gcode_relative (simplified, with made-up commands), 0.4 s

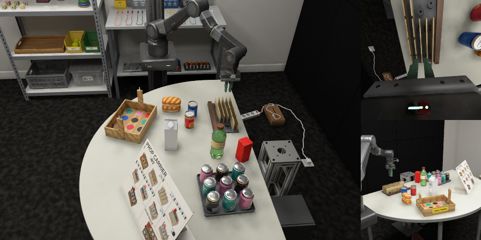R 636 370 181, -1 -1 -100, -5 -100 1, 14. Base. Camera 2029 -117 1184, -75 11 -65, 13 99 2

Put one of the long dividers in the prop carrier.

G91 G1 X37.7 Y34.2 Z-39.8 A-0.1 B-0.1 C-0.7 S14.0
